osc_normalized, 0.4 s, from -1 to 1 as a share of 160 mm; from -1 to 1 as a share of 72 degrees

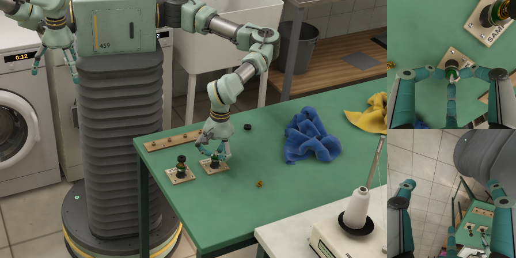R 263 -193 258, 0 0 -100, 0 100 0, 142, tips 0 -82 147, 71 41 147, -71 41 147. L 519 258 48, 0 0 -100, -24 -97 0, 28, tips 0 24 132, 18 -11 131, -18 -10 131. Camera 1793 -159 1118, -78 21 -59, 23 97 4

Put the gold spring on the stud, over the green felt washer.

[-0.002, 0.000, 0.000, 0.000, 0.000, 0.000, -1.00, 0.000, 0.000, 0.000, 0.000, 0.000, 0.000, 0.000, 0.000, 0.000, 0.197, 0.211, 0.155, 0.000, 0.000, 0.000, 0.55, 0.000, 0.000, 0.000, 0.000, 0.000, 0.000, -0.008, 0.000, 0.007]
